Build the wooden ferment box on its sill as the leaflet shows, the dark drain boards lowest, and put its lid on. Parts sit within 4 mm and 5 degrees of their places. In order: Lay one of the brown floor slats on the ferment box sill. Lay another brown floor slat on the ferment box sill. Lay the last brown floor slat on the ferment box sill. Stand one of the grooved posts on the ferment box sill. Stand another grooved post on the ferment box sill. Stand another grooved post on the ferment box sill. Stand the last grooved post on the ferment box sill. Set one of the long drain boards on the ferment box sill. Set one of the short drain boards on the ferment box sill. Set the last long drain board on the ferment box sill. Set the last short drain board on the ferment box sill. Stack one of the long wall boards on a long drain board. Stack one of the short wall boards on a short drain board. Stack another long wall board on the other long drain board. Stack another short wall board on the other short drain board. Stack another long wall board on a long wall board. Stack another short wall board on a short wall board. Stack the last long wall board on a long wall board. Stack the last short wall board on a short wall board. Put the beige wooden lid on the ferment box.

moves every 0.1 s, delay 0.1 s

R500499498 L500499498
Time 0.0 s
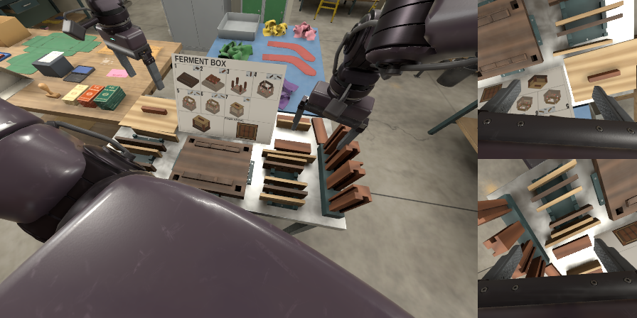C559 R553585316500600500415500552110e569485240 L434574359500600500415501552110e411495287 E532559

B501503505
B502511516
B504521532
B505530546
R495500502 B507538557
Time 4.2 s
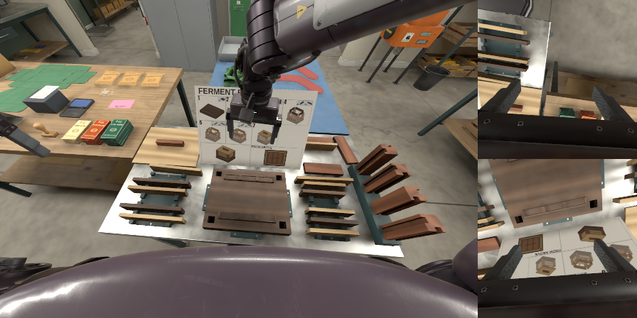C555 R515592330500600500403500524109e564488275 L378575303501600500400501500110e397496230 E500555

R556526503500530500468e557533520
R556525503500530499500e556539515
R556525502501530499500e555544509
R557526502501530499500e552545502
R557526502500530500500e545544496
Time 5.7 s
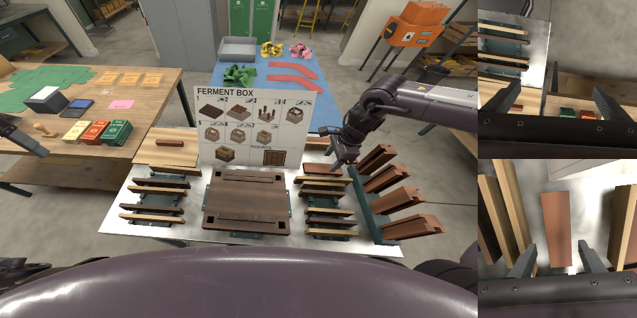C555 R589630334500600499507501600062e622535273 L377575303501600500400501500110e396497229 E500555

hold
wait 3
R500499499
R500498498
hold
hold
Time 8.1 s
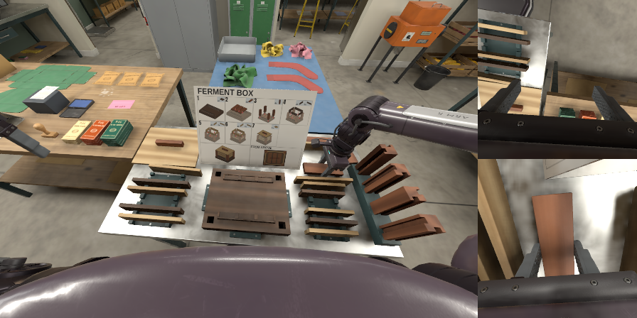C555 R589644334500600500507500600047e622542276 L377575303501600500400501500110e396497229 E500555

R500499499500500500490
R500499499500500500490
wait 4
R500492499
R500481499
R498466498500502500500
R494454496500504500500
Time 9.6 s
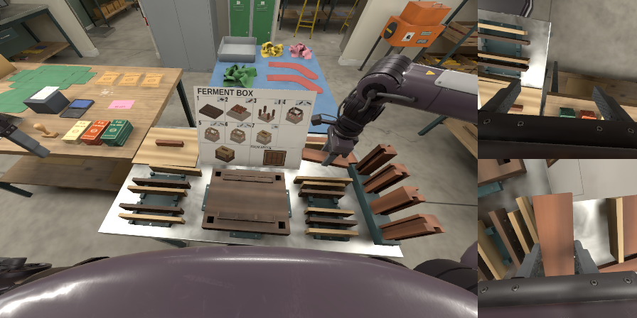C555 R576618330500600500529500596047e620532274 L377575303501600500400501500110e396497230 E500555

R443495479500528500500e475483523
R442500479500528501500e470485526
R443503479500529501500e467491528
R443507479500529501500e463499531
R443509479500528501500e461503531
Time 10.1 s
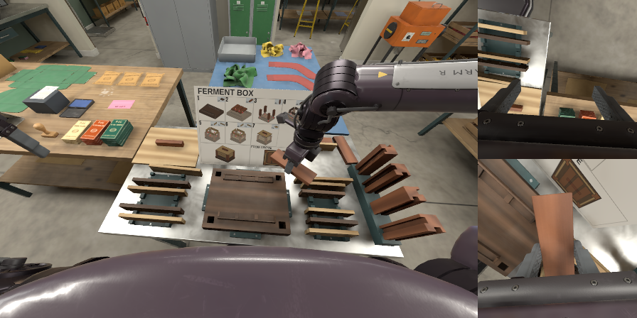C555 R544616319501600500573499568047e606523287 L377575303501600500400501500110e396496230 E500555

R443509480500528501500e456505530
R444509480500528500500e452507528
R444510480500527500500e448510525
R445510480501526501500e448510520
R453509483501523501500e452503512
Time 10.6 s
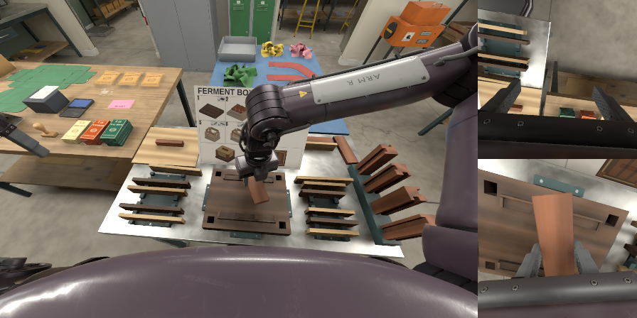C555 R512621308501600500598499522047e580526303 L377575303501600500400501500110e396496229 E500555

R464508486500519501500e461501506
R480510492500511501500e476504503
R493511496500505501500
R500507499
R502502500500500500500
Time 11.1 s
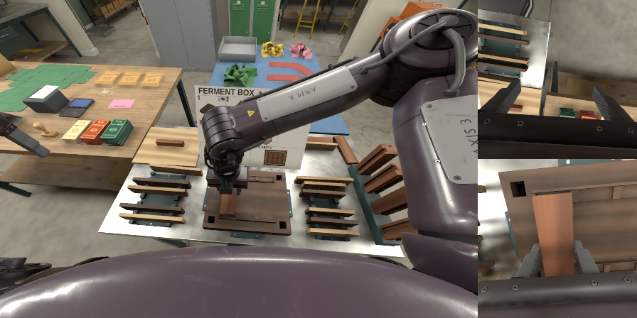C555 R495627302500600500600500493047e563528307 L378575303501600500400501500110e397496229 E500555

hold
hold
hold
hold
hold
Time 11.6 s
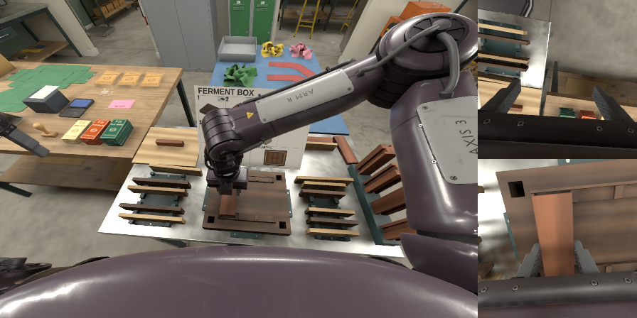C555 R495628302500600500600500493047e563529307 L378575303501600500400501500110e397496229 E500555

hold
hold
R502499499
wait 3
R500503499
R500507499501500500500
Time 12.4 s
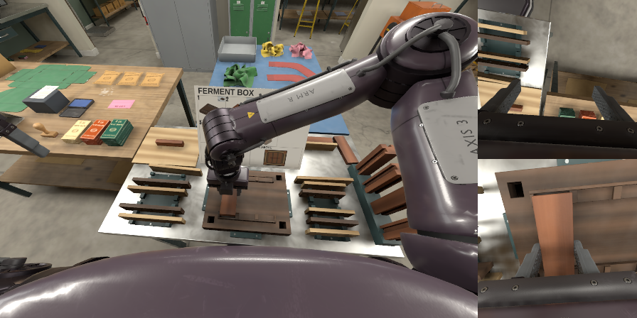C555 R495628302500600500600500493047e563529307 L378575303501600500400501500110e397496229 E500555

R501510499
R501511499500500500510
R501507499500500501505
hold
R501500499500500500500
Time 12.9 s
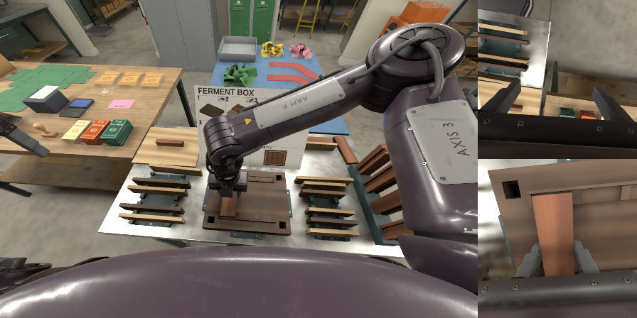C555 R495633302500600500600500493051e562531308 L378575303501600500400501500110e397496229 E500555

hold
hold
hold
hold
R501491499
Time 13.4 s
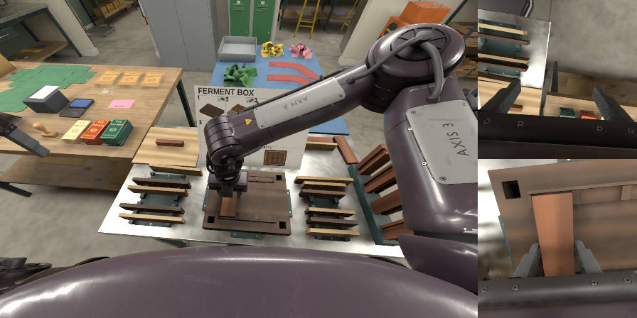C555 R495633302500600500600500493052e562531308 L378575303501600500400501500110e397496229 E500555

R503483500
R511478504
R522478508
R537485515500499500500
R550495521500498500510e545493488
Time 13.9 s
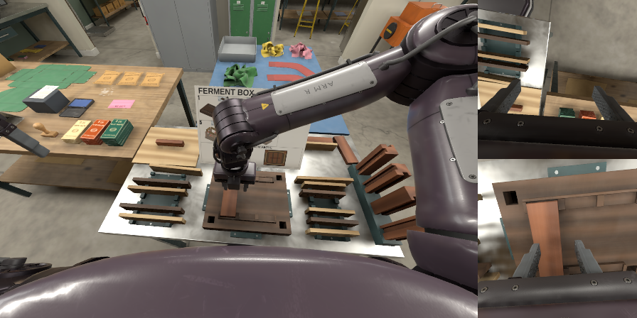C555 R502623306500600500600500493052e569527306 L378575303501600500400501500110e397496229 E500555

R557499524500498500500e547495484
R558499525500498500500
R557500525
R557499525500499500500
R557499524500498499500e533501478
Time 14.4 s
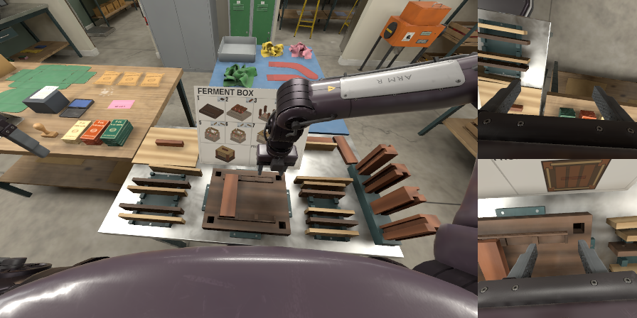C555 R533623320499600500600501497062e595525296 L377575303501600500400501500110e396496229 E500555

R558499525500498499500e528501479
R558499525500498500500e524503480
R558500525e520503482
R558500525501498499500
R557499525501498499500
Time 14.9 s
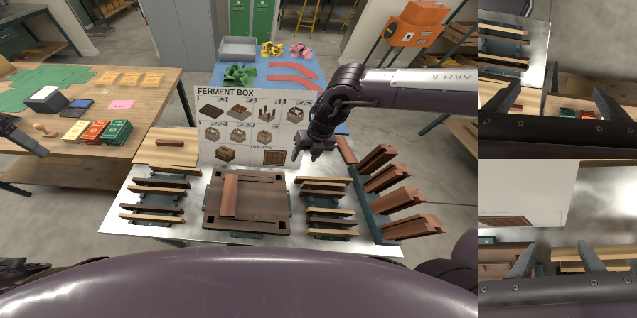C555 R565623334499600500600501500062e611527284 L377575303501600500400501500110e396496229 E500555

R557499525500498500500
R557499525500498500500
R557499525
R557499524500498499500
R557500524
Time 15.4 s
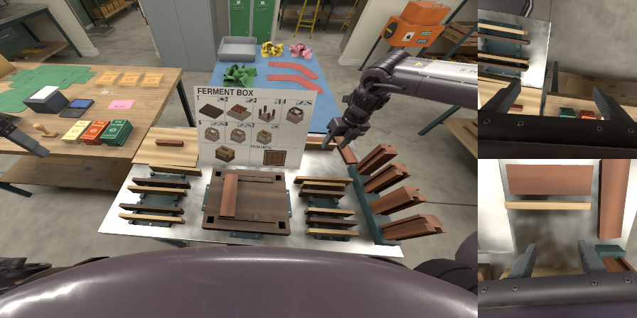C555 R597623349499600500600501503062e615529280 L377575303501600500400501500110e396496229 E500555

R554500524501498499500e490512517
R544505520e490516517
R532511514501499500500e489516517
R518515508
R506516502
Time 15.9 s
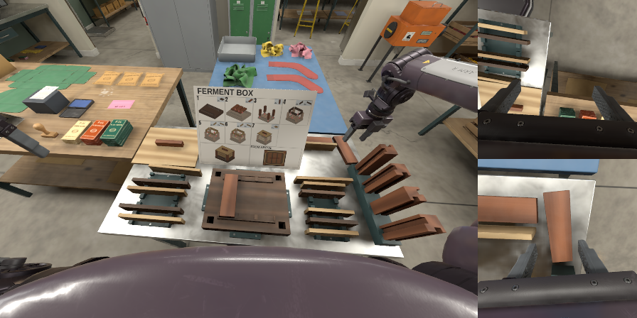C555 R621626360499600500600501506062e611535287 L377575303501600500400501500110e396496229 E500555

R501510499
hold
hold
R500499499
hold
hold
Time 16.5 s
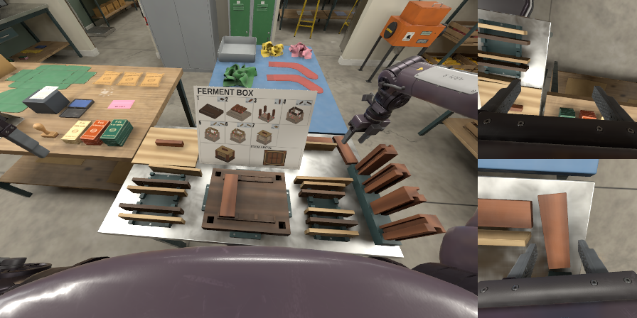C555 R622630360500600500600500506062e610538289 L377575303501600500400501500110e396496229 E500555

hold
hold
R499499498
hold
R499499499
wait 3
R500505498
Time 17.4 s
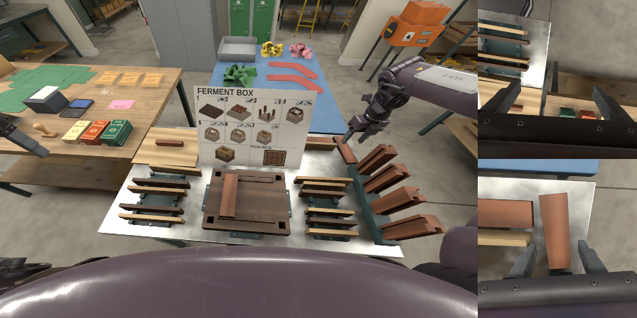C555 R621630360500600500600500506062e610538289 L377575303501600500400501500110e396496229 E500555

R499513499
R499522499e496518507
R499528500e496524507
R500524499500500500500
R500515499
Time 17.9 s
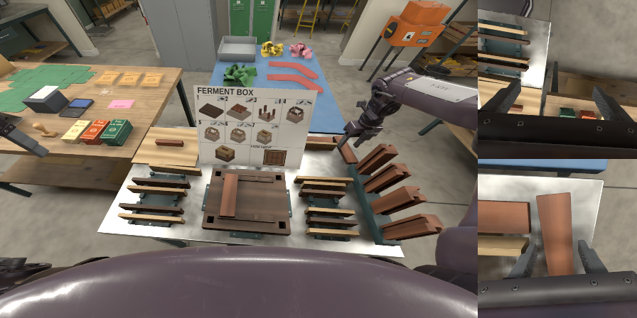C555 R621639360500600500600500506062e610544290 L377575303501600500400501500110e396496229 E500555

R500506498
hold
R500499499
R500499499500500500460
R500500499500500500460
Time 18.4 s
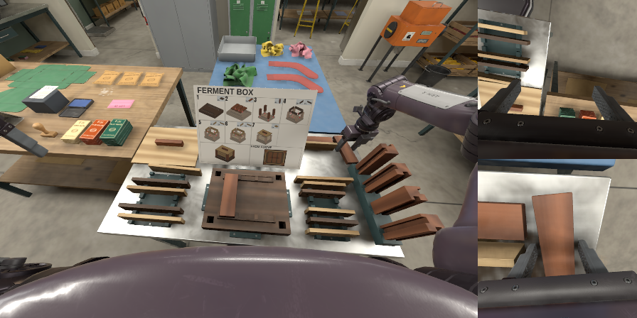C555 R621643360500600500600500506062e609546291 L377574303501600500400501500110e396496229 E500555

R500500499500500500460
hold
hold
R499499498500500500460
R499499499500500500490
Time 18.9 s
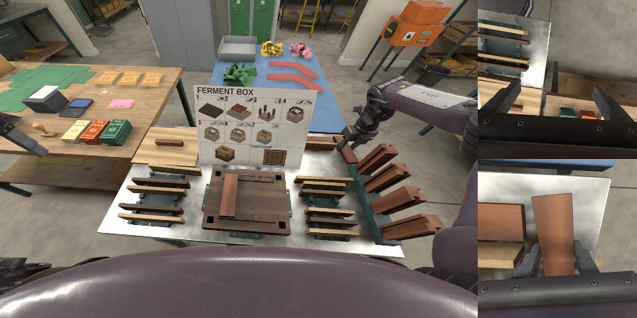C555 R621643360500600500600500506047e609546291 L377574303501600500400501500110e396496229 E500555

R500499499500499500490
R500499499500499500490
hold
hold
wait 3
R500490498
